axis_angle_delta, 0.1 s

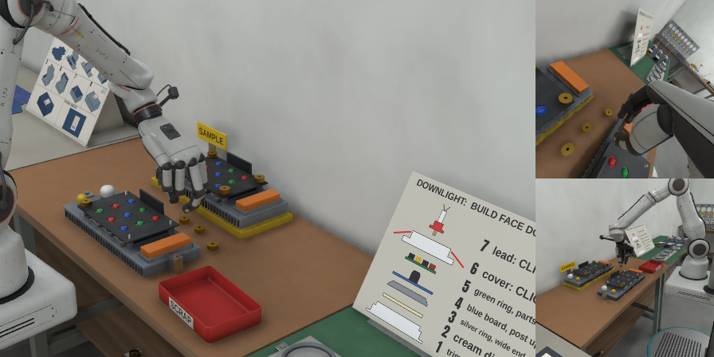R 543 29 115, -1 1 -100, 9 -100 -1, 32, tips 22 40 176, 33 93 178, 9 93 178, -14 57 94, -30 56 85. Base. Camera -460 -1275 909, 64 65 -41, 72 -69 1

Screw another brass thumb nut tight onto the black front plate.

position: 2.1 -4.3 -1.9; rotation: -0.52 -0.51 -0.68 1.4; gripper: 3.1; thumb: 0.0 0.0 0.0; index: 0.0 0.0 0.0; middle: 0.0 0.0 0.0; ring: 0.0 0.0 0.0; little: 0.0 0.0 0.0
base: 0.0 0.0 0.0
